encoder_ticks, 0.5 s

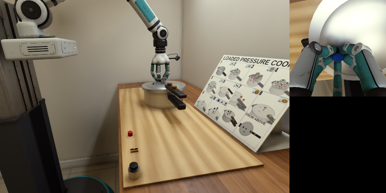R joints -10 50 91 0 39 164, 632 106 134, 0 0 -100, -90 -44 0, 23, tips 0 -19 146, 17 -6 146, 12 16 146, -12 16 146, -18 -5 146. Torso joints 862. Base. Camera 375 -828 328, 16 94 -30, 98 -18 -4
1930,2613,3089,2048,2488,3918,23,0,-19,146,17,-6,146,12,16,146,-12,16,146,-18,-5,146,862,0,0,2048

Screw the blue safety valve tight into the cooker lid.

1929,2614,3087,2045,2491,3542,29,0,-23,146,21,-7,146,13,19,146,-14,19,146,-22,-7,146,862,0,0,2048
